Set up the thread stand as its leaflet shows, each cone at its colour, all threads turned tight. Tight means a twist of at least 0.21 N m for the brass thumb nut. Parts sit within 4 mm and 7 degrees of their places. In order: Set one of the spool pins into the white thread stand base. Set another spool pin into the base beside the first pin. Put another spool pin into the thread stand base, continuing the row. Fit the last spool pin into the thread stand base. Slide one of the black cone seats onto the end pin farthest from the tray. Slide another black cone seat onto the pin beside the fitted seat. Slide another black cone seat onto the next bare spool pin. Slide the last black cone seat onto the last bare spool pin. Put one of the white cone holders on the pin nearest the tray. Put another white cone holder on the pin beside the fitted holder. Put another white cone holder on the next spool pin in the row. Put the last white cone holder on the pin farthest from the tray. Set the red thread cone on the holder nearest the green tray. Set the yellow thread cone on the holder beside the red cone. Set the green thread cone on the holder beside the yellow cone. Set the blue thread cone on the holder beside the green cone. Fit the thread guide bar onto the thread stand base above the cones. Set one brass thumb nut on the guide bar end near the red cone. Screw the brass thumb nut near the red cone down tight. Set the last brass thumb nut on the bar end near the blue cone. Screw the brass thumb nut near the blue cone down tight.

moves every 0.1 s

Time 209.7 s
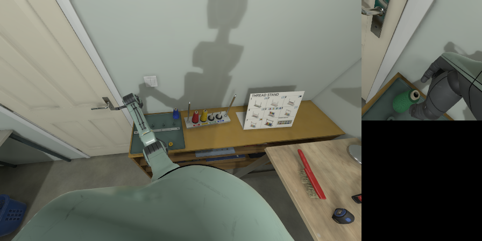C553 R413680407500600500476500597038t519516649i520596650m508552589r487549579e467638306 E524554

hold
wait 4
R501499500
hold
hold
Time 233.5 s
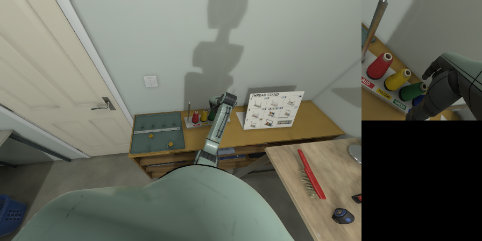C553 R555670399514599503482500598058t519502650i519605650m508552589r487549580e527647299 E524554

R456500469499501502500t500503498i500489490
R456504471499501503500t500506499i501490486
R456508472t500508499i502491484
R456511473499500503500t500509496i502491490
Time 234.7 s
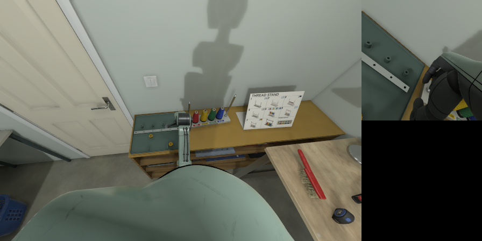C553 R492684378505600501486500599024t521524630i523582630m508552589r487549579e502663270 E524554

R450513507500501503500t501502497r500500501
R450514508t501504499i500501500
R450515508500500502500t500502499i500498499m500500499
R451516507500501503500t500504499i501495498m500500497r500500497
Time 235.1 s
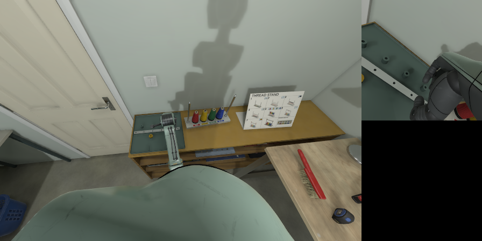C553 R469690381502600500488500599021t522528629i523583630m508553589r487549580e496662272 E524554

R452516507t500501500i500501500m499500500r500499500
R456518507501500502500m500500501r500500501
R463520506
R472521504
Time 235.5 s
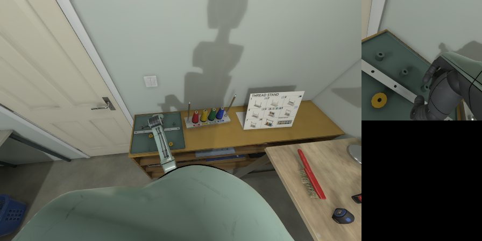C553 R451699384500600500488500599020t522528629i523584630m508552590r487548580e491660276 E524554

R481522503
R492519502
R498514500
R501507499
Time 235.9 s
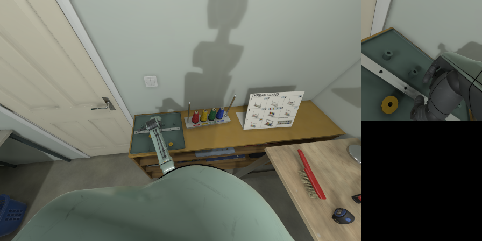C553 R447706384500600500488500599021t522528629i523584630m508553590r487549580e489660276 E524554

R501502500
hold
hold
R501508500500501500500
R501516500
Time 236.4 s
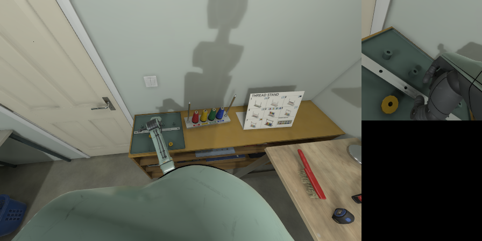C553 R447708384500600501489499599021t522528629i523584630m508552590r487549580e489660276 E524554

R500517500
R500514500
R500510500
R501506500
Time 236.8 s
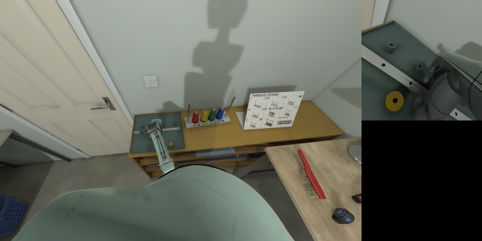C553 R447714384500600501489499599021t522528629i523584630m508552590r487549580e489660276 E524554

R501503500
hold
R500500500
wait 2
R500500500t500503500i500497500
Rt500505500i500495500
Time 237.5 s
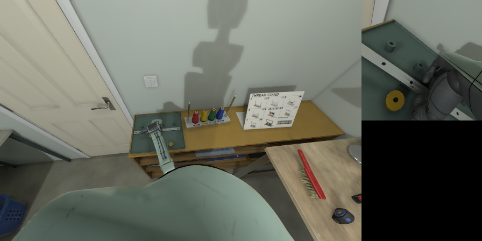C553 R447715385500600501489499599020t522529629i523584630m508553590r487549580e490660276 E524554

hold
Ri501495500
Ri501495500
Rt500501500i501495500
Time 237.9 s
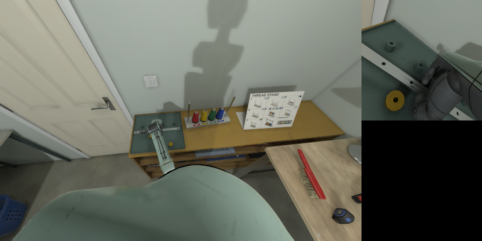C553 R447715385500600501489499599012t522533629i524577630m508552590r487549580e490660276 E524554

Rt500502500i500495500
Ri500495500
Rt500499500i500498500
Rt500501499i500499499m500500499r500500499
Rt500504498i500498498m500499496r500500496
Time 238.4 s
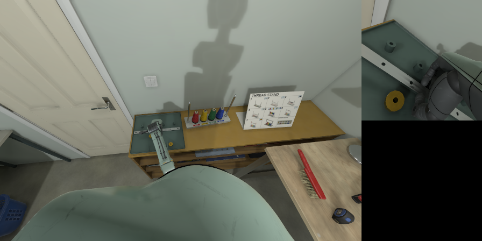C553 R447715385500600501489499599010t522533629i524573631m508552590r487549580e490660276 E524554

hold
Ri500497499m500500496r500500496
Rm500500496r500500497
Ri501496499m500500496r500500497
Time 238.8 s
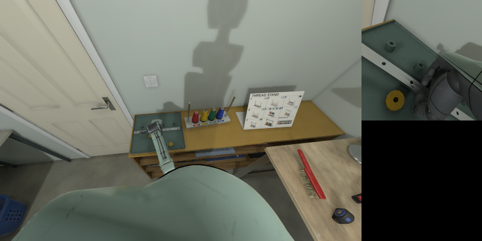C553 R447715385500600501489499599008t522536628i524574630m508552585r487549575e490660276 E524554

R500501500m500500496r500500497
Rt500502499m500500496r500501497
hold
Rm500501498r500501497
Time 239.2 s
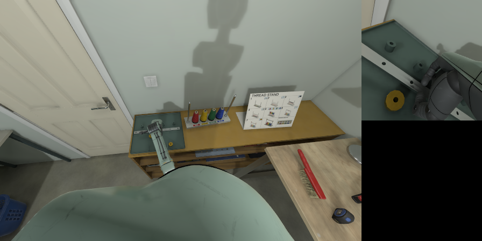C553 R447715385500600501489499599008t522536628i524574631m508552580r487549572e489660276 E524554

hold
hold
R500498500t500505498i501493497r500501500
R500496500t501509496i502490495r500501500
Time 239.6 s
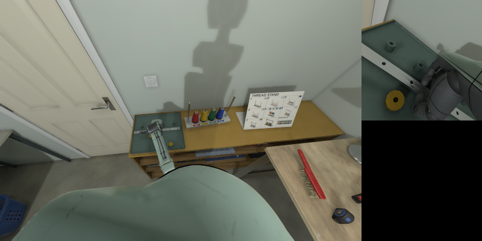C553 R447715384500600501489499599008t522536629i524574631m508553579r487550570e490660276 E524554

R500493500t501510496i502489495m500501498r500501499
R500491500t501511495i502488494
R500490500m500501498r500501498
R500487500
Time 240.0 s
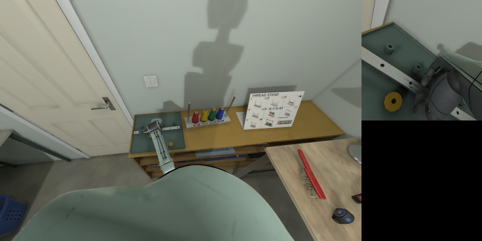C553 R447712384500600501489499599009t522536629i524573631m508554577r487551568e490660276 E524554

R500481501m500500499
R500476501500500501500
R501477500
R501482500
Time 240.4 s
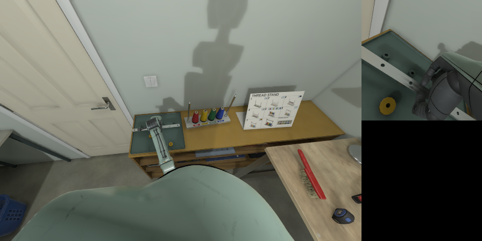C553 R448703384499600501489499599009t522536629i524573631m508554576r487552568e489660276 E524554

R500490500
hold
hold
hold
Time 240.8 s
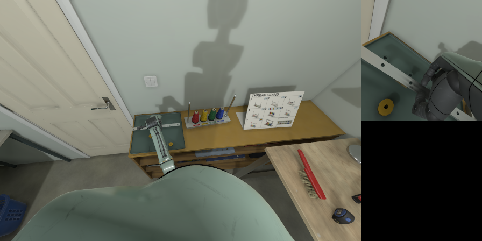C553 R448700384499600501489499599009t522536629i524573631m508554576r487552568e489660277 E524554

R508492501
R516484502
R524477502
R531472503499499500500
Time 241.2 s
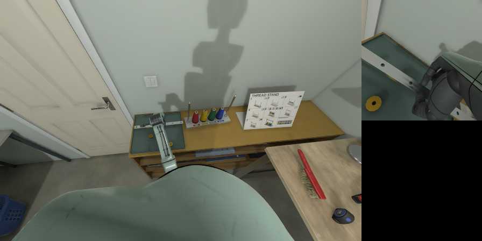C553 R456693385499600501489499599009t522536629i524573631m508554576r487552568e491660277 E524554

R535467504
R537465504498499500500
R538464504
R538464504498499500500
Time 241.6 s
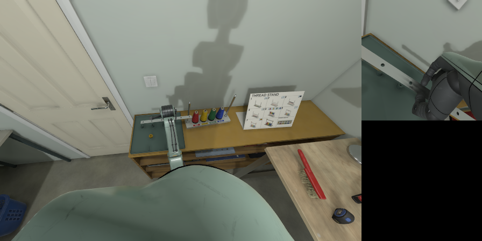C553 R472677387499600499487501599009t522536629i524573631m508554576r487552568e495659282 E524554

R538464504
R539464504498499499500
R539464505498499499500
R538465505498499500500
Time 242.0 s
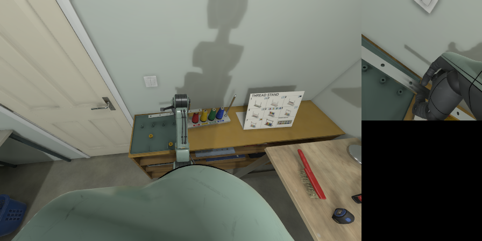C553 R489662389499600497486503599009t522536629i524573631m508554576r487552568e500655291 E524554

R539465506498499500500
R539465507498499500500
R540467508498499500500
R542470510
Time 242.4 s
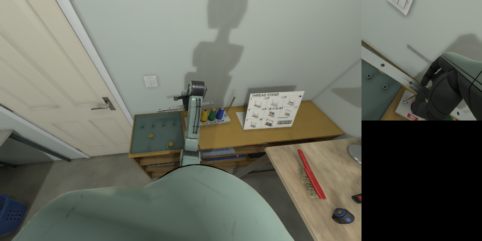C553 R507647392498600495484505599009t522536629i524573631m508554576r487552568e508648303 E524554

R544475513499499500500
R545479516498499500500
R545484518498499499500
R546488520499499499500
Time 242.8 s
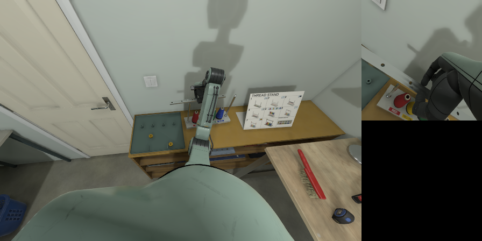C553 R527639399499600492482508598009t522536629i524573631m508554576r487552568e520638313 E524554

R546491521499499500500
R546494521
R543498520500500500500
R537503517
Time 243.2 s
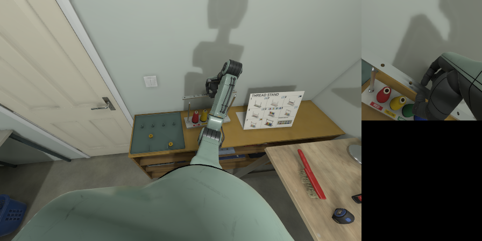C553 R547637408498599490481510598009t522536629i524573631m508554576r487552568e531628320 E524554

R528510513
R518515510501500499500
R509516505
R502513501
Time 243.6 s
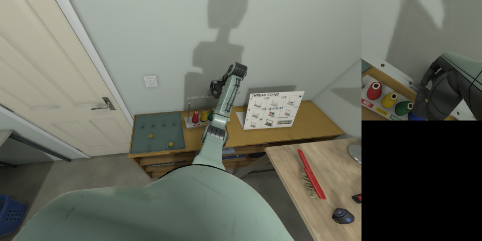C553 R554643412498599490481510598009t522536629i524573631m508554576r487552568e535625321 E524554

R499508500
hold
hold
hold
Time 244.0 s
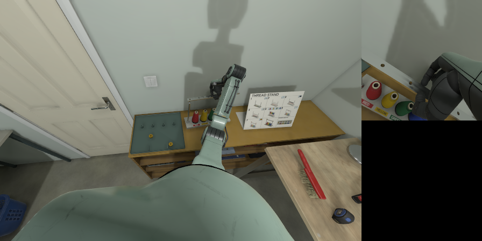C553 R554645412499600490481509598009t523536629i524573631m508554576r487552568e535626320 E524554

R499502499
R499504499500499500500
R499505500
R500504500
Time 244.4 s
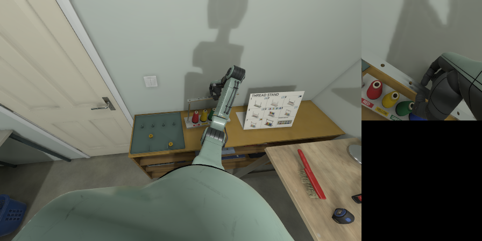C553 R554647412499600490480509598009t523536629i524573631m508554576r487552568e535627319 E524554

R500504500
R500504500501500501500
R500504499
R500504499500500500500
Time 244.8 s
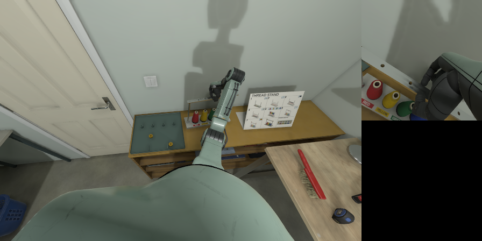C553 R554649412498600491480508598009t523536629i524573631m508554576r487552568e535628318 E524554

R500504500
R499505500
R499504500
R500503500
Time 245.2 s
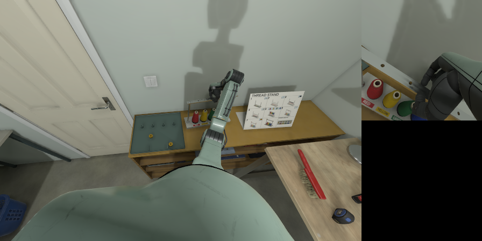C553 R553651412498600491480509598009t523536629i524573631m508554576r487552568e534629318 E524554

R500502500
R500501499
R500500500
hold
R500499500
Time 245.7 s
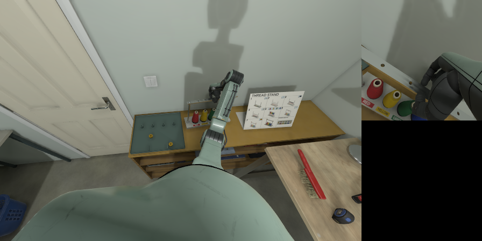C553 R554652412498600491480509598009t523536629i524573631m508554576r487552568e534629318 E524554

hold
R500500499t501509496i501491496
Rt500503499i500497499
R500498500t500499500i500501500
hold
R500498500t500498500
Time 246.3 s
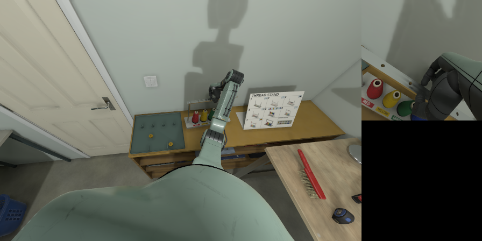C553 R554651412498600491480509598010t522535629i524574631m508554576r487552568e534629318 E524554

R500497500t500498500i500503500m500499502r500499502
R500494500t500495500i499507500m500499507r500498506
R500490500t500493500i499509500m500498509r500497508
R499487499t500495500i499507500m500499509r500498508
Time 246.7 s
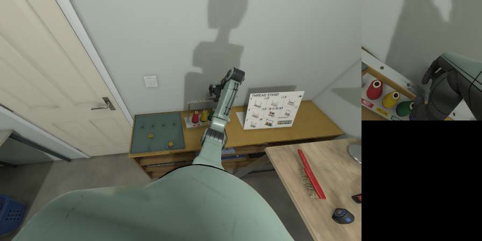C553 R554648412498600491480509598019t522529629i523581631m508552583r487549574e534628319 E524554

R497482499t500498500i499504500m500500507r500499506
R494479499r500500504
R489484498
R486493497500500500500m500500501
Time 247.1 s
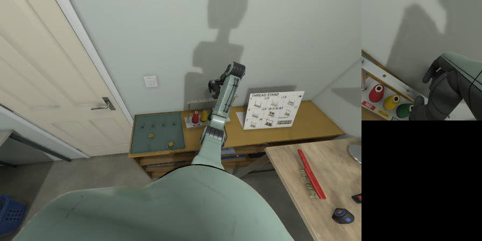C553 R550641411498600491480508598021t522528629i523584631m508552589r487549579e534626320 E524554

R490499498
hold
hold
hold
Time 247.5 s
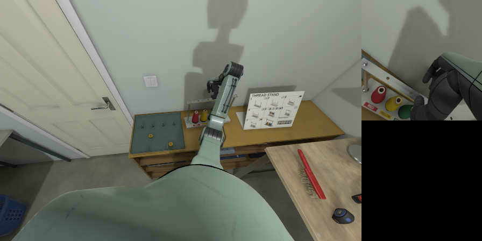C553 R548641411498600491480508598021t522528629i523584631m508552589r487549579e533627320 E524554

hold
hold
Rt500498504i499504506
Rt500488515i497517516
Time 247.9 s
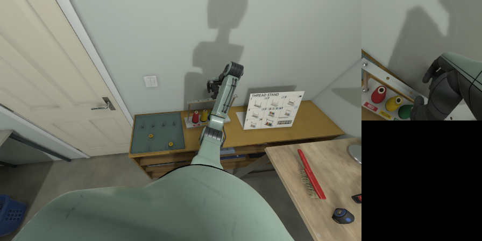C553 R548641411498600491480508598023t522527631i522586634m508552589r487549579e533627320 E524554

Rt501473519i497532518
Rt499465514i498531511
Rt499471505i500523502
Rt497484499
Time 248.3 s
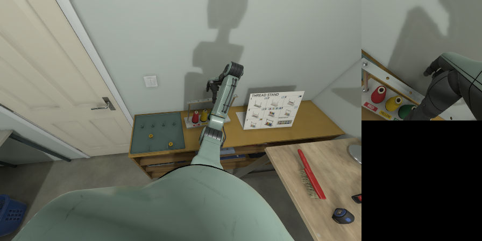C553 R548641411498600491480508598078t522490648i519623649m508552589r487549579e533627320 E524554

hold
hold
Rt499499500
hold
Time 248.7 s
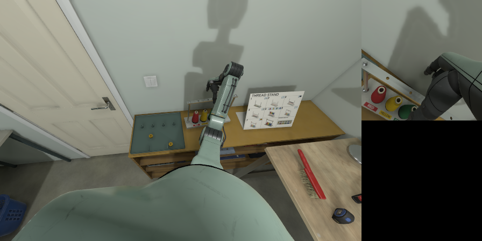C553 R548641411498600491480508598082t519487647i519625648m508552589r487549579e533627320 E524554

R498500499t500506501i500499500
R490501497t500511501i500496501
R480503494t500513501i500493501
R469505490501500500500i500490501
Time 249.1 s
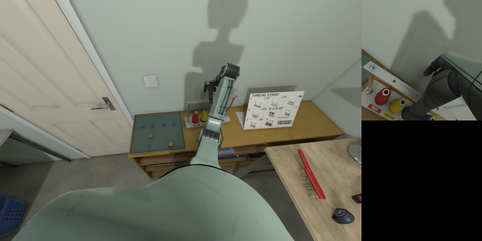C553 R542642409498600491480508598069t519497648i519619650m508552589r487549579e530629319 E524554

R460506487t500507501i500489501
R454507486501499500500t500503499i500489500
R452508486t500502498i500489500
R451510486500499500500t500505499i500489500
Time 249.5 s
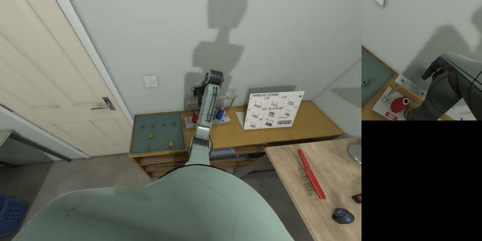C553 R522645403499600493479506598056t519504649i519605650m508552589r487549579e520638313 E524554

R451511485501499500500t500508500i500490500
R452513485t500510500i500489500
R453516484501499500500t500511500i500495500
R455520484t500510500i500495500
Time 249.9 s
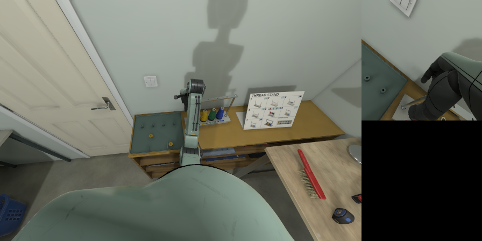C553 R500652396500600495478504597039t519515649i519594650m508552589r487549579e508646305 E524554

R457524484t500501500i500496500
R458526483501499500500t501505499i501489499m500500498r500500498
R458526483t500501500i500499500m500500501r500500501
R459526483501499500500i500500499m500500501r500500501
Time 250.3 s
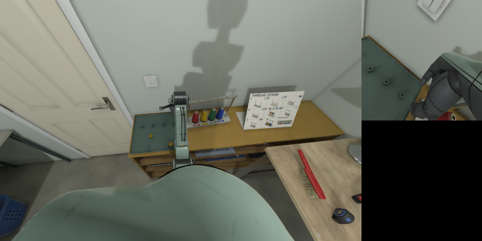C553 R481663389500600497477503597031t520519649i520588650m508552589r487549579e499654294 E524554

R459526483t499501500i499505500
R459527483501500501500t500501500
R459527483501500501500
R459528483501499500500
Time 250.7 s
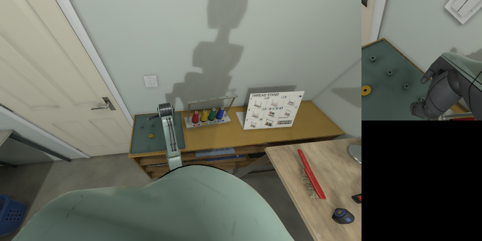C553 R463675381500600498477502597032t519520649i519591650m508552590r487549580e494658282 E524554

R459528484501499500500
R460528484
R462530484501500501500
R467530486
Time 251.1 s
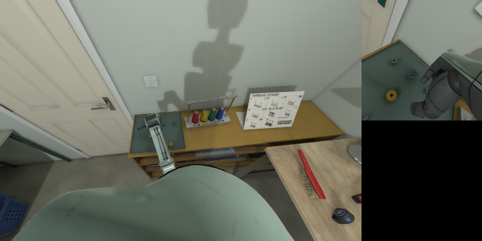C553 R446688374500600499476501597032t519520649i519591650m508552590r487549580e491661274 E524554

R472529489501499500500
R479527492
R486525494
R494519497
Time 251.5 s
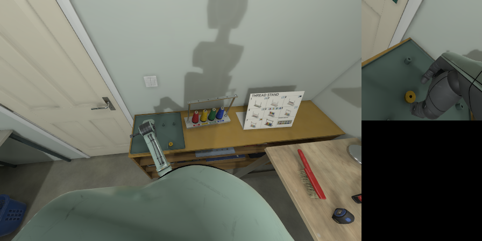C553 R437700371501600500476500597032t519520649i519591650m508552590r487549580e489662270 E524554

R499513499
R501507500
hold
R500500500
hold
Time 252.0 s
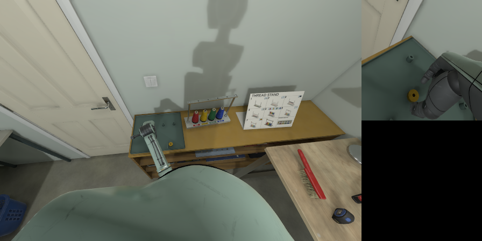C553 R437702371500600500476500597032t519520649i519591650m508552590r487549580e490662269 E524554

R500501500t500502500i500499500
R500507500t500505500i500496500
R500512501t500505500
R500514500500501501500t500505500i500496500
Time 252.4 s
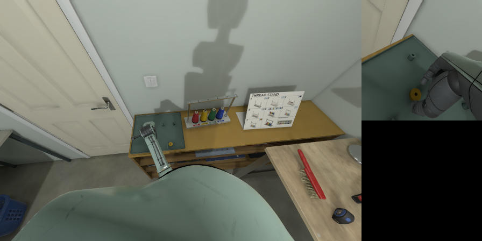C553 R437706371500600500476500597027t520524649i519588650m508552590r487549580e490662269 E524554

R500513500t500504500i500496500
R500510500500500500500t500504500
R500505501t500504500i501496501
R500502500t500504500i501496501
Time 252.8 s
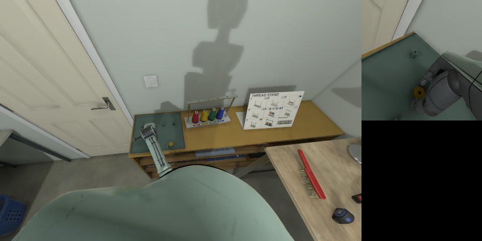C553 R437710371500600500476500597021t520529649i520585650m508552590r487549580e490662268 E524554

R500501500t500504500i501496500
Rt500505500i500494500
Rt500505500i500493500
Rt500501500
